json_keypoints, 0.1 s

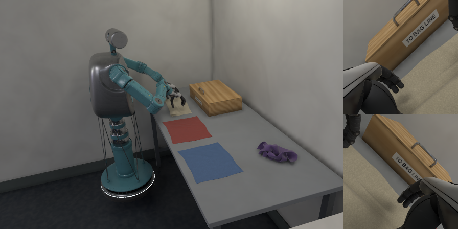R 480 -90 51, 3 -1 -100, 100 2 3, 60, tips 15 9 125, 21 84 125, 4 85 125. L 486 100 49, 3 0 -100, -100 -2 -3, 60, tips 15 -9 124, 21 -84 125, 4 -84 125. Base. Camera -16 -2028 963, 20 87 -44, 96 -26 -8
{"right": {"points": [476.2, -89.1, 170.9, 440.2, -90.6, 49.7, 519.9, -89.4, 52.2], "thumb": [15.0, 9.5, 124.6], "index": [21.1, 83.8, 125.2], "middle": [4.0, 84.6, 125.1]}, "left": {"points": [482.4, 99.8, 169.2, 446.0, 99.2, 48.0, 526.2, 100.7, 50.4], "thumb": [15.4, -9.2, 124.3], "index": [20.8, -84.4, 125.2], "middle": [4.1, -84.5, 124.8]}, "base": [0.0, 0.0, 0.000]}

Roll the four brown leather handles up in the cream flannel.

{"right": {"points": [471.9, -89.9, 165.5, 443.7, -90.6, 42.2, 523.0, -89.5, 49.8], "thumb": [15.2, 9.2, 124.6], "index": [21.1, 84.0, 125.2], "middle": [4.1, 84.0, 125.1]}, "left": {"points": [477.4, 100.7, 163.7, 449.2, 99.9, 40.4, 528.8, 101.4, 48.2], "thumb": [15.5, -9.3, 124.3], "index": [20.7, -84.6, 125.2]}, "base": [0.1, -0.2, 0.000]}
